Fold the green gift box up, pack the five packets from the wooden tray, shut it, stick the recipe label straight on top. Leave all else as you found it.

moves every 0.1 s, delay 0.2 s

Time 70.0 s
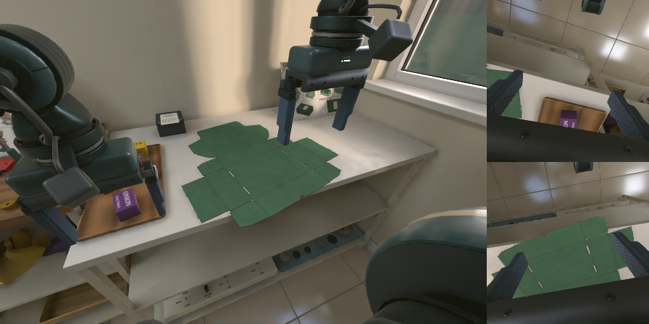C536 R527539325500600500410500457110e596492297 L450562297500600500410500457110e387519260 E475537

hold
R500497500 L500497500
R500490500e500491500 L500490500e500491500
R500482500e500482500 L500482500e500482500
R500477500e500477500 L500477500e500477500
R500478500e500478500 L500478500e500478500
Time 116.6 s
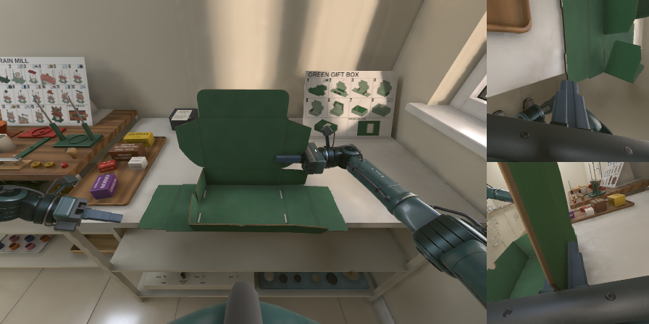C538 R522587369400501500500506600003e589579296 L413611329579557521561426471000e365547250 E500539

L532485474498494517500
L540479468498492521500
L540481470497493521500
L542486475496493520500
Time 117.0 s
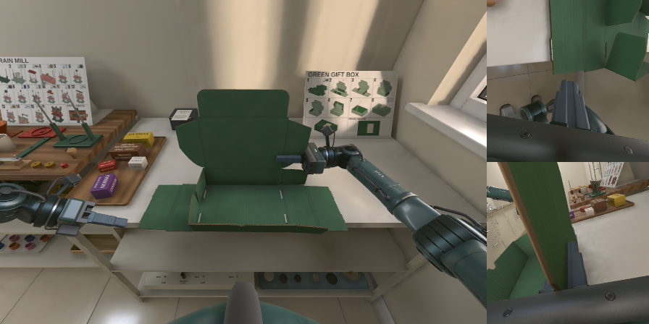C538 R522587369400501500500506600003e589580296 L424606320564572525577440478000e363542241 E500539

L544491481497494519500
L547494488497494519500
L550496494497493520500
L550498498498493519500e534516592
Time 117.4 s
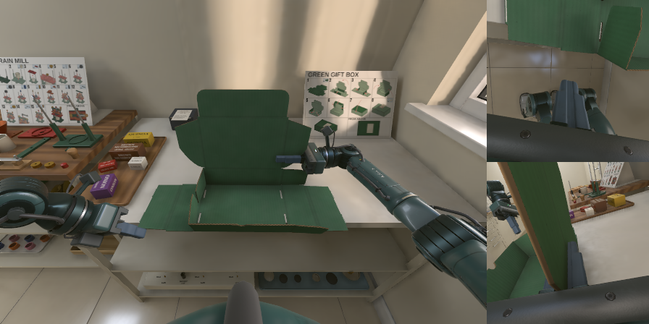C538 R522587369400501500500506600003e589580296 L441601312542587526591460486000e364542244 E500539

L549499498498494518500e551510594
L549503501500494516500e563508586
L551510506503495514500
L543511512504497510500
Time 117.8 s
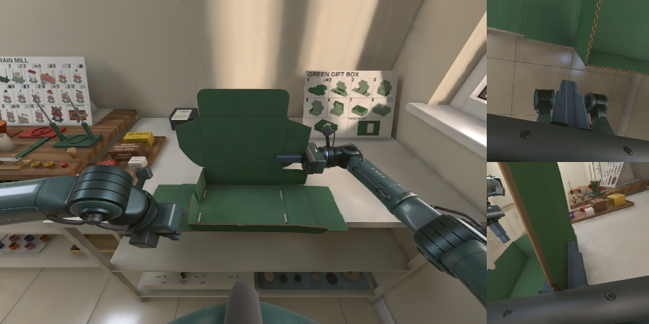C538 R522587369400501500500506600003e589579296 L465601311511596526599489497000e384549289 E500539

L530507518503498506500
L516501522502499502500
L506496523
L496496506
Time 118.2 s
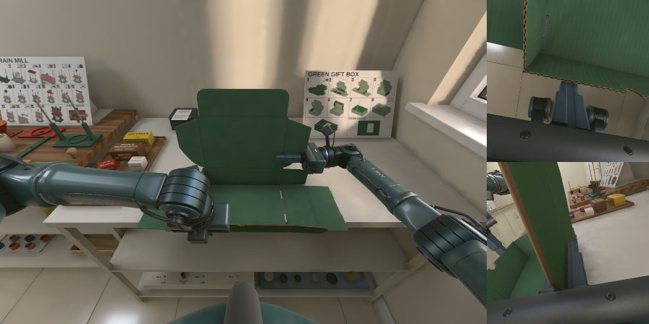C538 R522587369400501500500506600003e589579296 L478604317500595530600500500000e402552303 E500539

L487500478498501498500
L473499467496502494500
L458492477495503490500e437492452
L449492491497504486500
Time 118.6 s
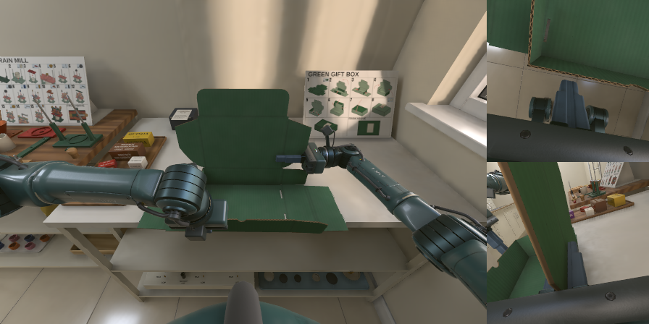C538 R522587369400501500500506600003e589579296 L475603315503596529600498499000e400551302 E500539

L450497499500505484500
L451502503501506482500
L449503505502506481500
L447503511503505481500
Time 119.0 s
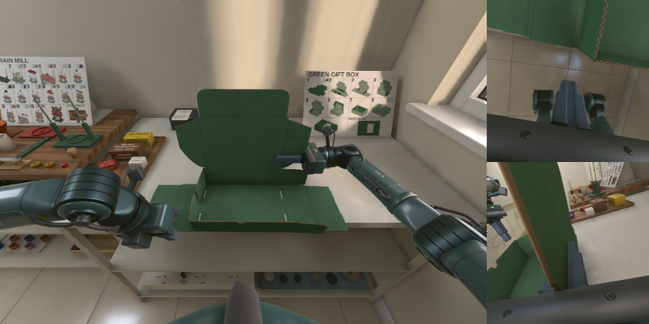C538 R522587369400501500500506600003e589579296 L454601311525594525597477493000e374548275 E500539

L451504524504505483500
L457508536505505484500
L464513543504505486500
L468516537503506485500
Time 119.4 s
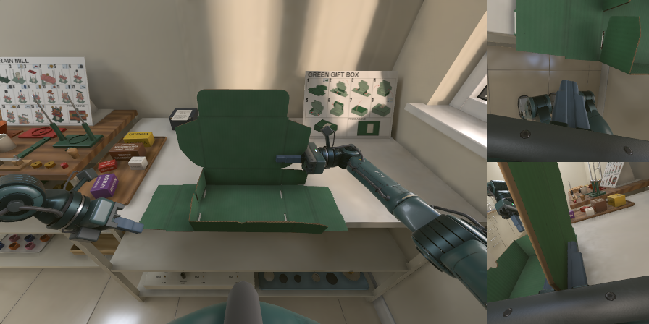C538 R522587369400501500500506600003e589579296 L431603320553580527585450483000e363542243 E500539

L469518519502508481500
L466518503501509478500
L476511498502506483500
L491503500
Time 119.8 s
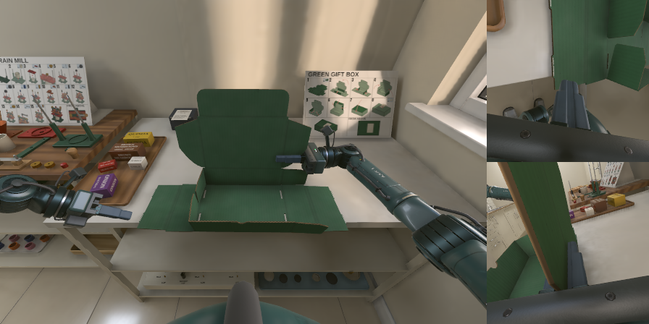C538 R522587369400501500500506600003e589579296 L416610329575563522567430474000e364546249 E500539

L500500500
hold
L500501500
L502510500500501499500
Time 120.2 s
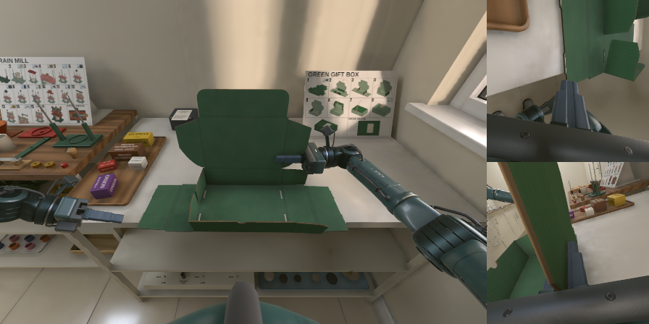C538 R522587369400501500500506600003e589579296 L414611329579557522561426471000e365547250 E500539

L505522500500501497500
L509527500499501496500
L514523500500501497500
L521515499500501499500e503505510
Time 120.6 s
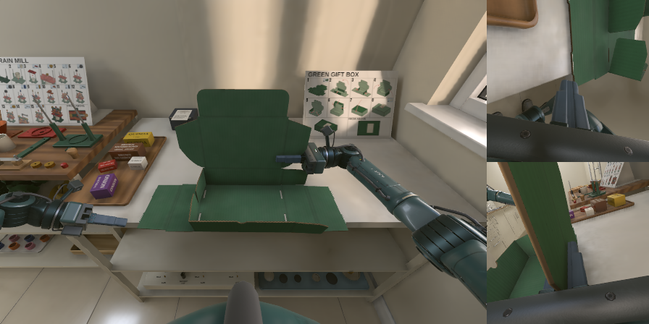C538 R522587369400501500500506600003e589579296 L415617328581555521559425471000e365549251 E500539

L531514499
L537500499
L538482501497503499510
L521456507
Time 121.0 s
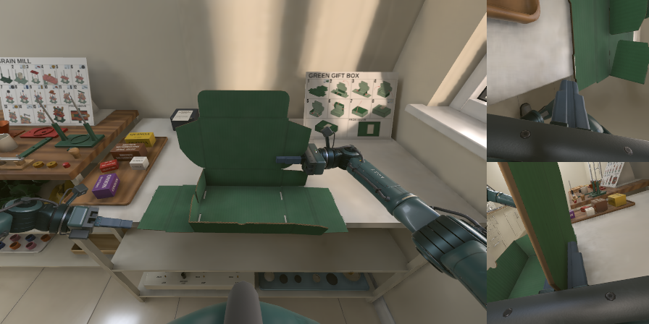C538 R522587369400501500500506600003e590580296 L421620328582553522558424470000e366550253 E500539

L522452509500501499524
L524458517500499502500
L525463527500497505519
L525471528500497505500
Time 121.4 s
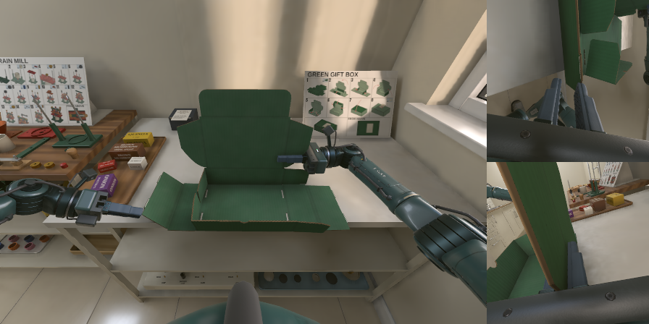C538 R523587370400502501501506600003e590579296 L429604331582554520557424470023e365548253 E500539

L522480523500498505500
L519486518500498505500
L519487517501498504514
L526487520501497505500
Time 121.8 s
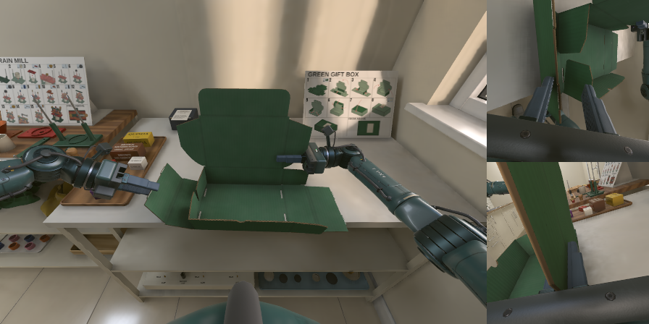C538 R523587370400502501501506600003e590579295 L439593341577560522564428472038e367547260 E500539

L536488524500497507519e515492535
L542493520500497509500
L541500512500496509516
R498506498499498498500 L534509504500496508500
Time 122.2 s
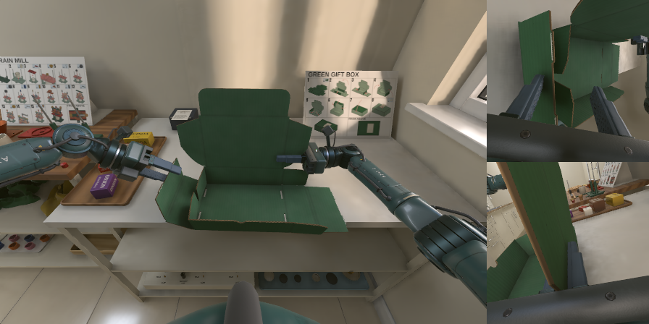C538 R522587370400502501501506600003e590579295 L453587350568568525573436475066e373544275 E500539

L528515501501497508505
L523522500500497508500
L520527500500497507493
L514530499500497507500
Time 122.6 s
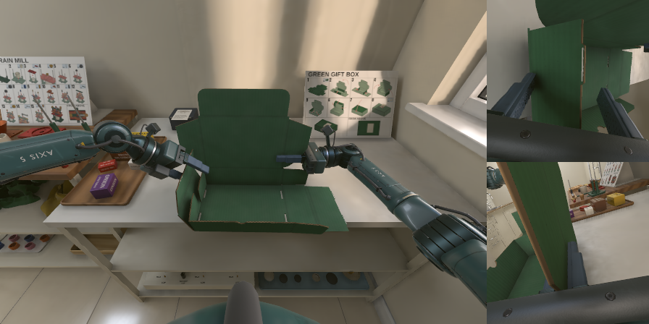C538 R522587369400502500500506600003e590579296 L465591352559575529581445478080e378542283 E500539

L510527498500496509486
L504527497499495512500
L500532495498495514490
L496536494498494515490
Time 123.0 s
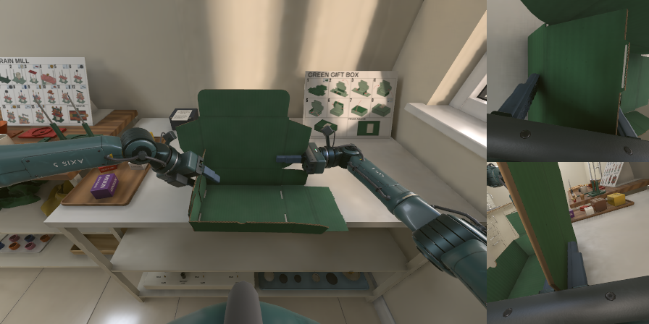C538 R522587370400502500500506600003e589579296 L470599352547582533588456482070e384541291 E500539

L495539493498494515490e515503514
L497537492498495512500e515505513
L502531492499498508500e514507511
L499529493499498508500e512507509
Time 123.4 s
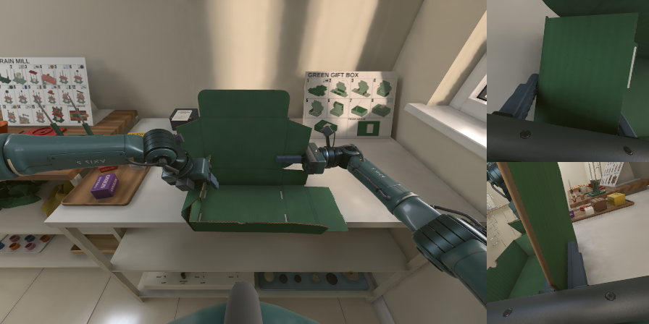C538 R523587370400502500500506600003e589579296 L467604352520591536598481493069e391538297 E500539

L499527492498498507500
L498523492498499505500
L495520493498499504500
L497517493
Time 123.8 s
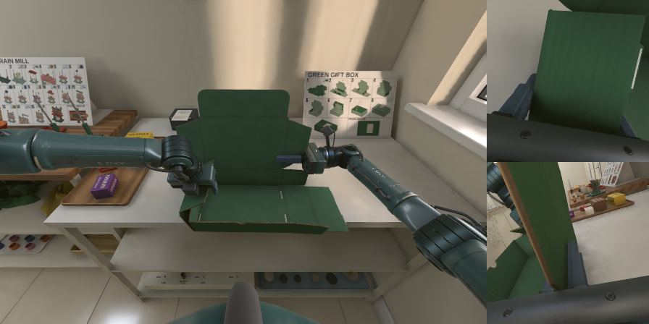C538 R522587370400502500500506600003e589579296 L465607352503593537600498498070e398536302 E500539

hold
hold
L503512495
hold
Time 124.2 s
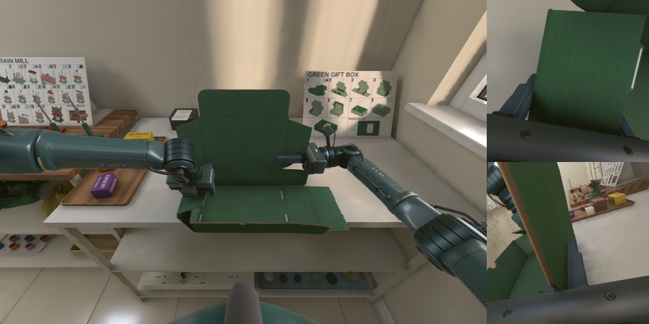C538 R523587369400502500500506600003e589579296 L463609351499593537600502499070e399536302 E500539

hold
L502513495
L500513495
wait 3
L503510496
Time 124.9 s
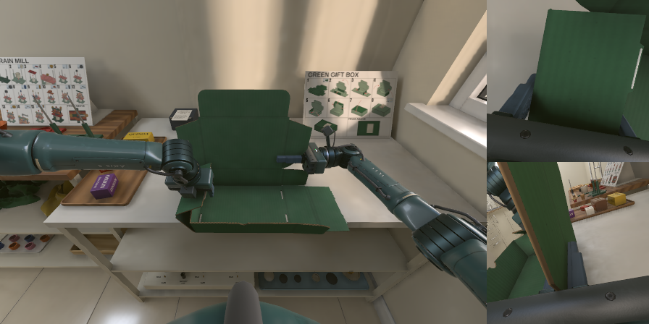C538 R523587369400502500500506600003e589579296 L462609351499593537600502499070e398536302 E500539

hold
L503509496
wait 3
L501510496
L500510496
hold
hold
L502508496
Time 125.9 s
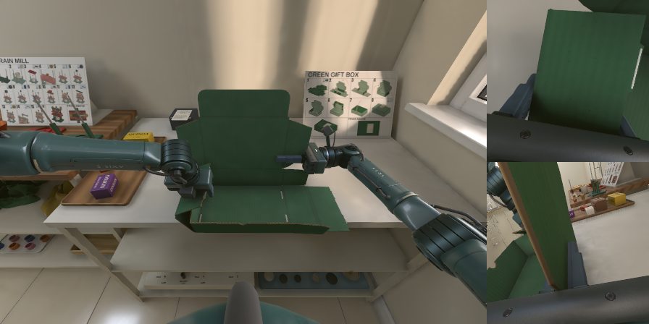C538 R523587369400502500500506600003e589579296 L462609351499593537600501499070e397536301 E500539

L502507496
L502507496499500499500
L502506497
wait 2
L502502497499500498519
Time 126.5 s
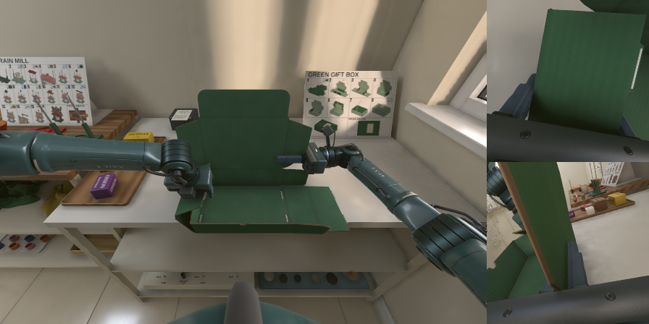C538 R523587369400502499499506600003e589579296 L462609350499593536600501500070e397536301 E500539

L502499496499499498500
hold
L498495500500500499508
L492480499500502495500
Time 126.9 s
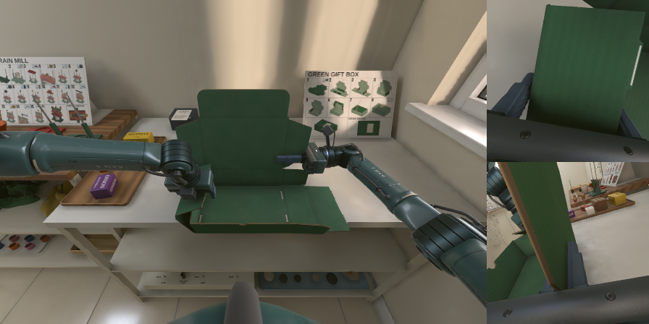C538 R522587369400502499499506600003e589579296 L463609349500593536600500500088e397536301 E500539

L486463498500504489500
L481456495500505485500
L478456493500506484500e460492458
L474460491500507484500e464495455
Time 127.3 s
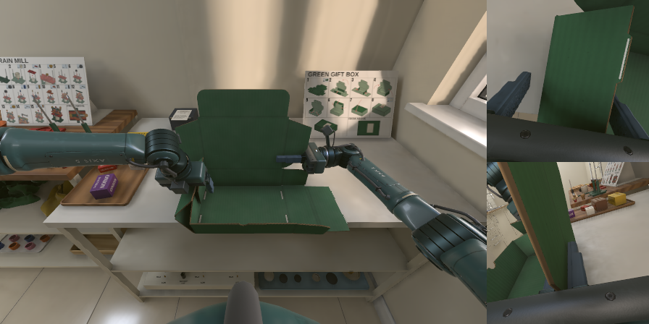C538 R522587369400502499499506600003e589579296 L460601348508593535600492498092e390534296 E500539

L471463490500507483500
L470465489499507482500
L472466489500507483500
L483479493500505489500
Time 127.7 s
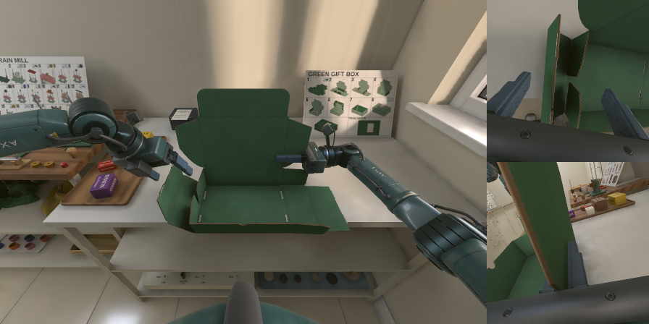C538 R522587369400502499499506600003e589579296 L449582344534588534594468488092e374532276 E500539

hold
L500501501
hold
hold
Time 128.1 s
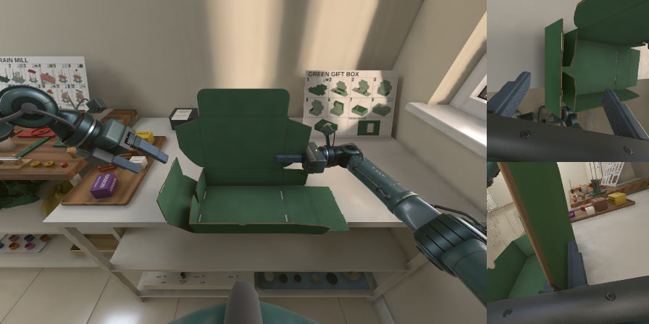C538 R522587369400502499499506600003e589579296 L442573341550580531586453482092e369534265 E500539

hold
L500501500
L500502500
hold
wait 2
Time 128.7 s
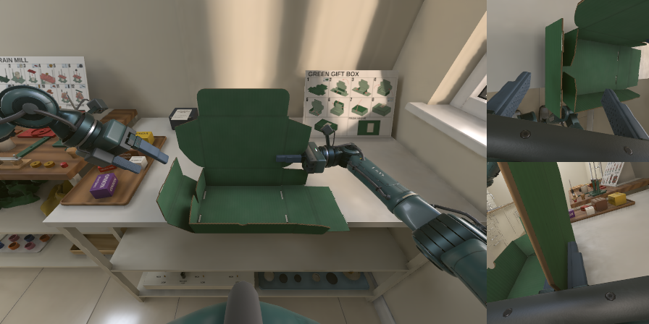C538 R522587369400502499499506600003e589579296 L442573341550581531587453482092e369534265 E500539

L491509501499503493460
L483518503499505486460
L481525505500506482460
L486529506500507482462
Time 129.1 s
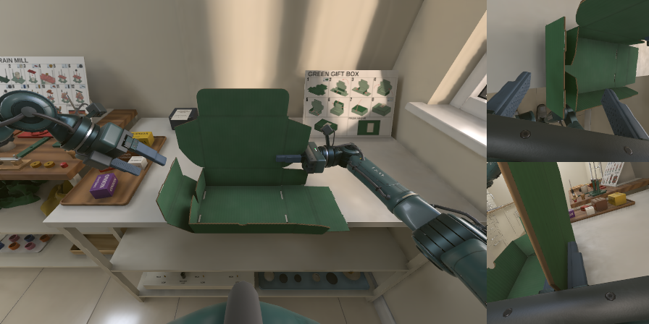C538 R522587369400502499499506600003e589579296 L439576341556577529583447480088e368535264 E500539

L497538507500506483500
L509544509501505486491
L520536509501504490500
L527522509500502494505e510510522
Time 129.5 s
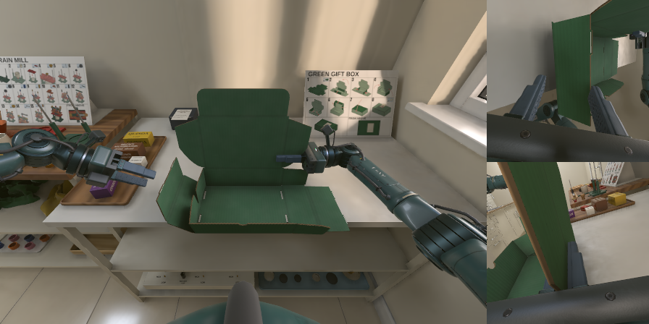C538 R522587369400502499499506600003e589579296 L436590344576560523565429474052e367542261 E500539

L533506509e510501522
L536497509
L537494509500499502500
L536496508500499503500
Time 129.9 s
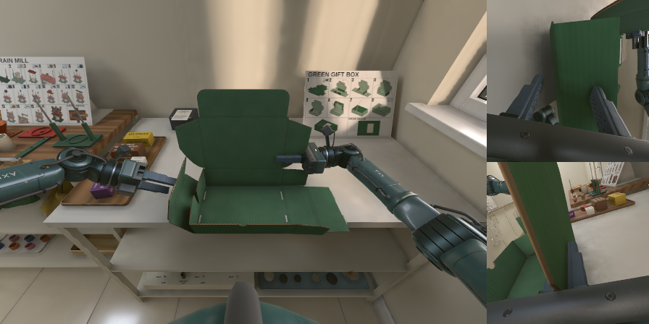C538 R522587369400502499499506600003e589579296 L450597348581554521558424472061e372546273 E500539

L537499505501498505500
L536501502500498506500
L525502500500497509500
L513503500500495512500
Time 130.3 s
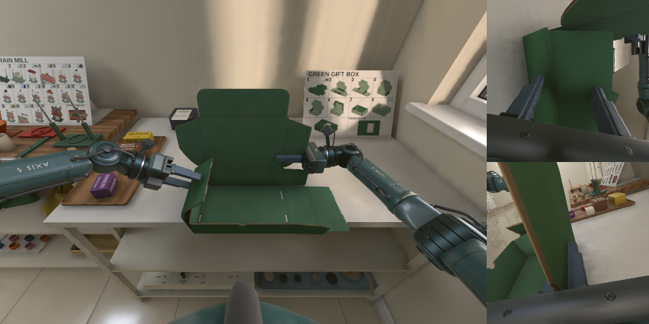C538 R522587369400502499500506600003e589579296 L465596350577559523564428473061e377543282 E500539

L506504499500495512500
L504505499500496511500
L504507499500496511500
L504508499499496512503
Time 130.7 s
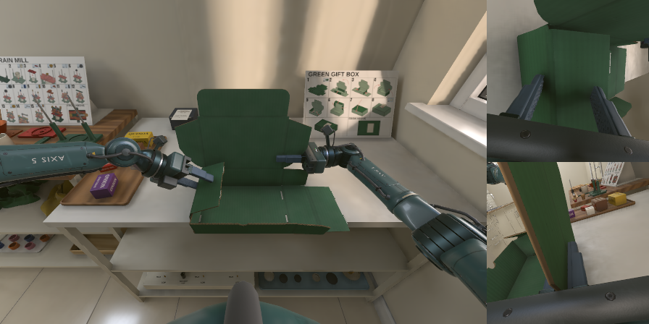C538 R522587369400502499499506600003e589579296 L469597350564571528577440477061e382533287 E500539

L504514498499495513500
L504520498499494515497e520487517
L503525497499494516500e520498518
L501533497498495517488e521505520
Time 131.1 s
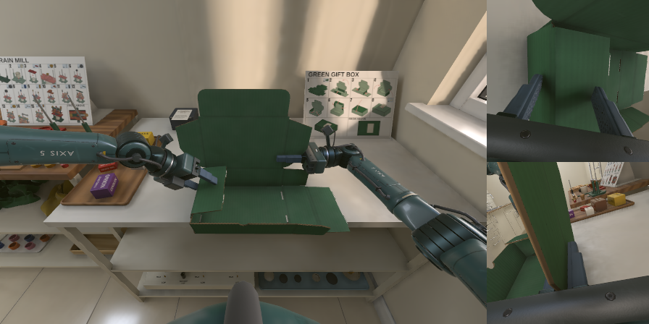C538 R523587370400501500500506600003e589579296 L470599350549580533587454483063e387525292 E500539

L499539497497494518500
L497545497496493520485
R500503503499500500500 L500503503499500500500
R500503504
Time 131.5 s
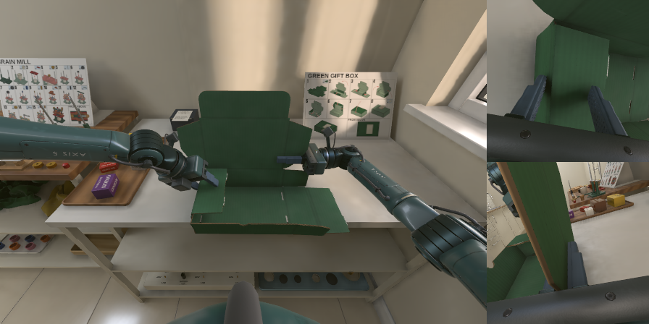C538 R523588370400501500500505600003e589580297 L470599351536585538593466488054e391524295 E500539

L503505504500501499506
hold
hold
hold
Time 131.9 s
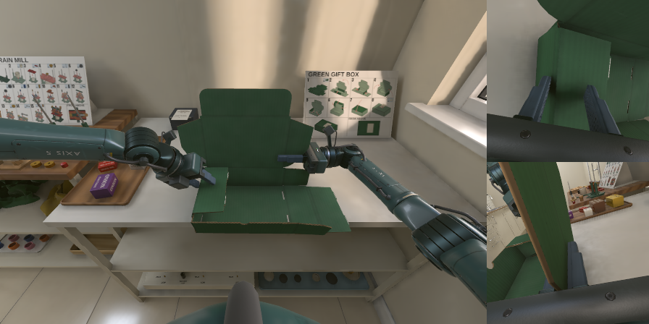C538 R523587370400501500501505600003e589579296 L470598350540584538592462487049e389524293 E500539

hold
hold
hold
hold
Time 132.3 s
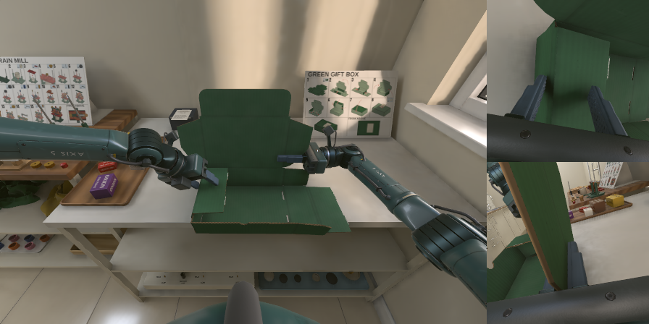C538 R523587370400501500500506600003e589579296 L470598350539584538592463487055e390524293 E500539

hold
hold
hold
hold
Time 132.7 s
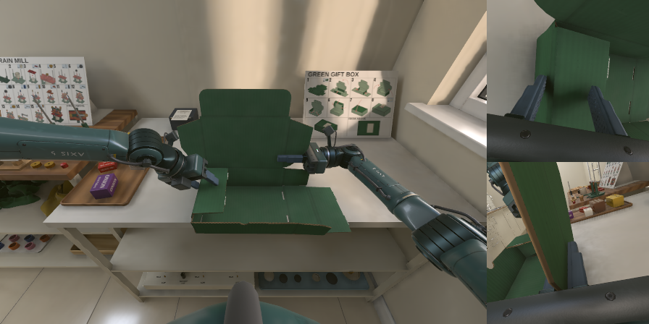C538 R523587370400501500500506600003e589579296 L470598350539584538592463487055e390524293 E500539

hold
hold
hold
hold
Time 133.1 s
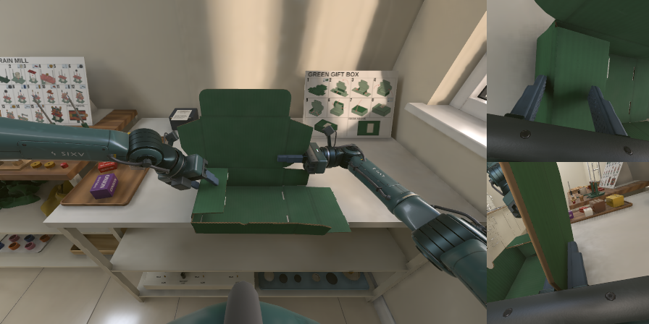C538 R523587370400501500500506600003e589579296 L470598350539584538592463487055e390524293 E500539

hold
L500504500499501500515
L502508499497504495500
L504511499495507491500e495513499
L503511500e498510501
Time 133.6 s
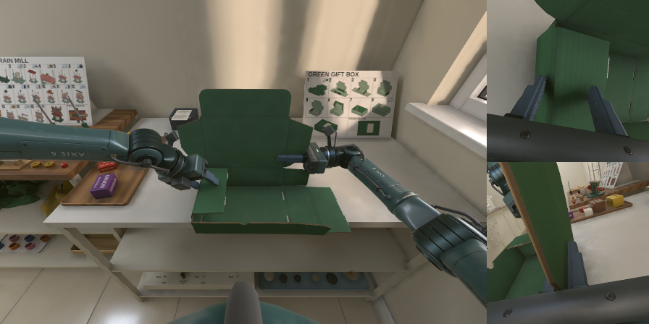C538 R523587370400501500500506600003e589579296 L470599350539584537592463486059e390524294 E500539

L501511499e504503504
L501511499499500502500e506499505
L501512499499499504500e505501505
Le505502505
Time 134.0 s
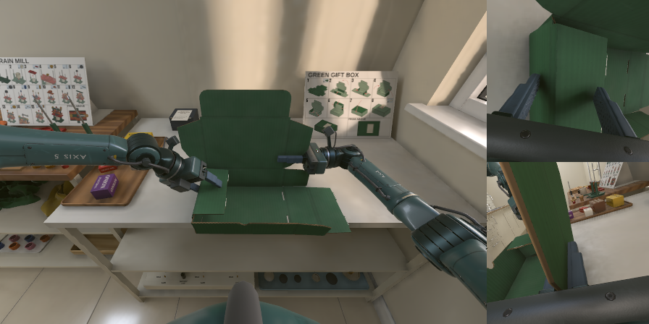C538 R524588370400501500500506600003e589579296 L472601350549581532587455482070e389528293 E500539

hold
hold
L501511499
hold
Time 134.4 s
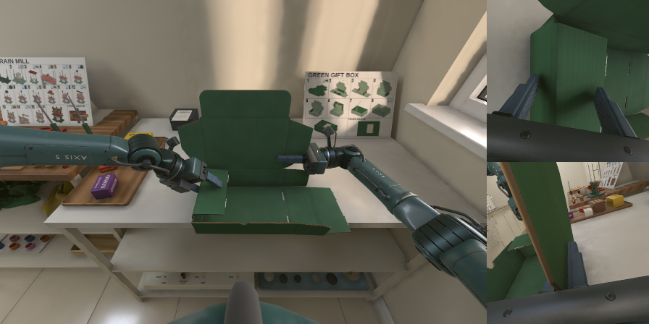C538 R524588370400501500501505600003e589579296 L472602350547582533588456483070e389527294 E500539

hold
hold
hold
hold
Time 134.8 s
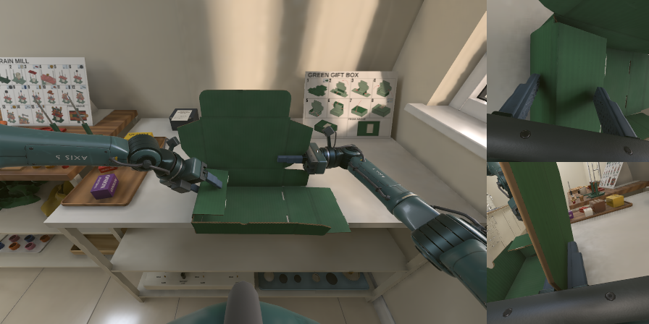C538 R524587370400501500501505600003e589579296 L472602350547582533588456483070e389527294 E500539

L500512499498500504497
L500514499499499505500
L499516499499499506500
L499518499498499506500
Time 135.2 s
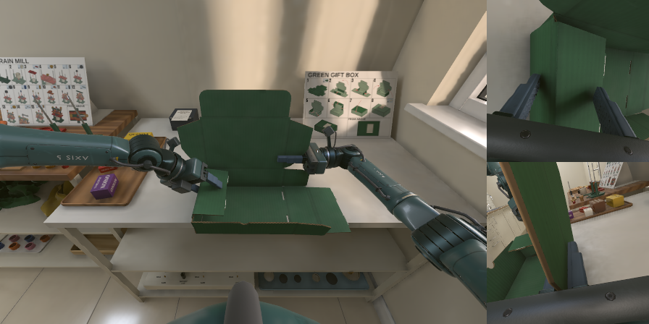C538 R523587370400501500501505600003e589579296 L472602350547582532588456483068e390527294 E500539

L499518499498499506500
hold
hold
hold
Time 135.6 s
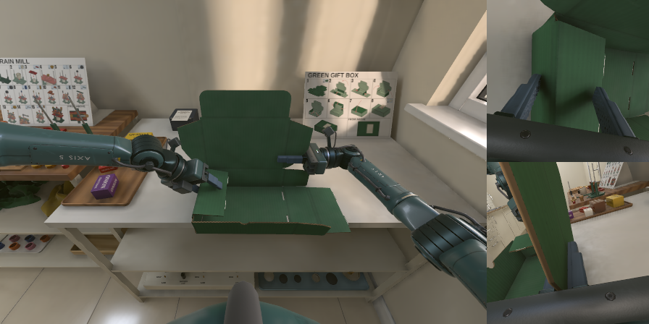C538 R524588370400501501501505600003e589579296 L472603350545583533589458484067e390527295 E500539

hold
hold
hold
hold
